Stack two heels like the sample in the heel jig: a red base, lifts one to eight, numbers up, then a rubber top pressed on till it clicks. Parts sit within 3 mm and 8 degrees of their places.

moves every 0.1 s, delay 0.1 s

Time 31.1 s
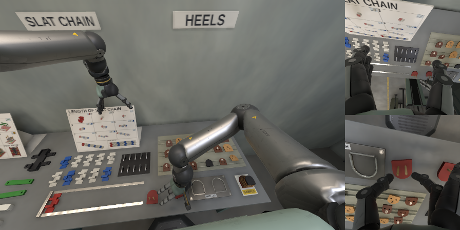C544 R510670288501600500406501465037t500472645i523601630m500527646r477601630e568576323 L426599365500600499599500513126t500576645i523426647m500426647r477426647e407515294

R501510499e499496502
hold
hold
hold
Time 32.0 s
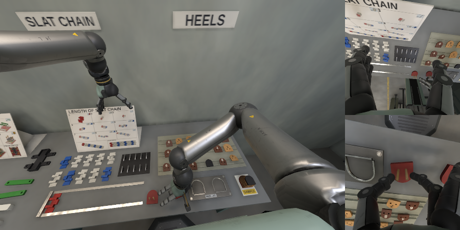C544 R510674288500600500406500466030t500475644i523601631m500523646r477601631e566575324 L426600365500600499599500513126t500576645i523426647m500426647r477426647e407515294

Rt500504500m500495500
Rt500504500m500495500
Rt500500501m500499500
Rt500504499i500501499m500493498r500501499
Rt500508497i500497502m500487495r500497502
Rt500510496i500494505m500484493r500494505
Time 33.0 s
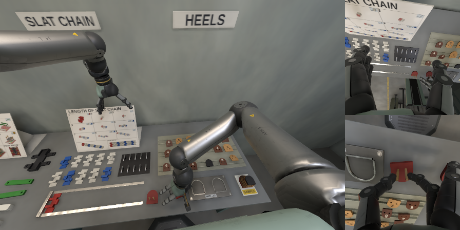C544 R510673288500600500406500467021t500479644i523592638m500517646r477592638e566574324 L426599365500600499599500513126t500576645i523426647m500426647r477426647e407515294

R523481518500504500500e533474500
R535485526500505500500e551478494
R543491531500505500500i500498501r500498501e560483487
R549495526500505500500e566491479
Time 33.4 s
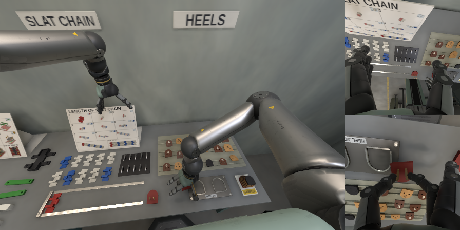C544 R522666296500600500404500473021t500479645i523590639m500517646r477590639e578563324 L426599365500600499599500513126t500576645i523426647m500426647r477426647e407515294

R553496517500506500500i500497502r500497502e567494472
R555496506500506500500i500496502r500496502
R555497496501505499500
R553498489501505499500
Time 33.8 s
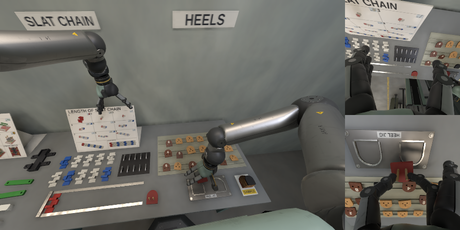C544 R544664302500600499402500481021t500479645i523586642m500517646r477586642e606560312 L426599365500600499599500513126t500576645i523426647m500426647r477426647e406515294

R551499486500504499500i500497501r500497501
R541502488500504500500i500496502r500496502
R525506492500504500500
R512506496500503499500i500496502r500496502
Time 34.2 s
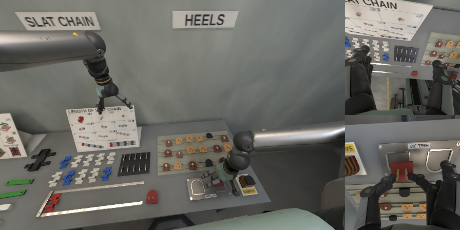C544 R564665297500600500401500487021t500479645i523582644m500517646r477582644e627559292 L426599366500600499599500513126t500576645i523426647m500426647r477426647e406515294

R503503499
hold
R499499499
hold
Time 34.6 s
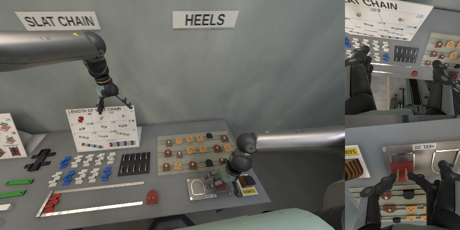C544 R566667297501600500401501489021t500479645i523579645m500517646r477579645e630560288 L426600366500600499599500513126t500576645i523426647m500426647r477426647e407515294

R500500497501500500500
R500503494
R499505492502500500500
R499505492503500501500
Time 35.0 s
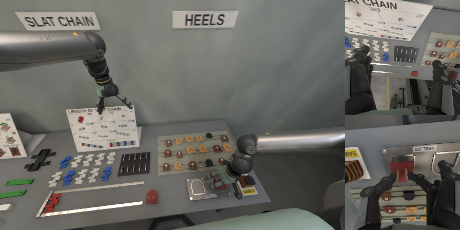C544 R566668296501600501401501489021t500479645i523578645m500517646r477578645e630560288 L426599366500600499599500513126t500576645i523426647m500426647r477426647e406515294

R499505492e504507493
R499504495
R500503498
R500502500
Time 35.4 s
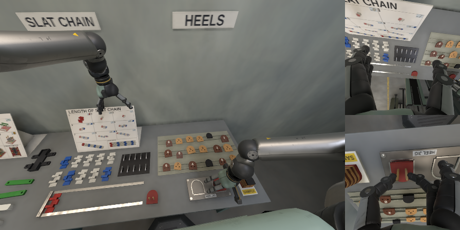C544 R565670293500600503401500489021t500479645i523578645m500517646r477578645e631563286 L426600366500600499599500513126t500576645i523426647m500426647r477426647e406515294

R499503500
R499504499
R500503499
R500501499
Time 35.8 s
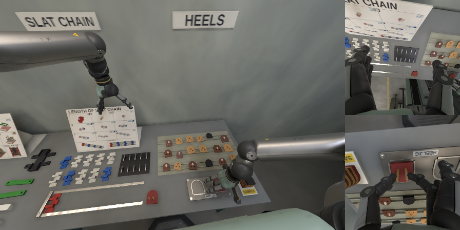C544 R565672293500600503401500489021t500479645i523578645m500517646r477578645e631564286 L426600366500600499599500513126t500576645i523426647m500426647r477426647e406515294

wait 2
Rt500508497m500488496
Rt500503499m500496499
Rt500499500m500501500
hold
Rt500499500
Rt500499500m500501500
Rt500497500m500503500
Rt500492500i500508496m500508500r500508496
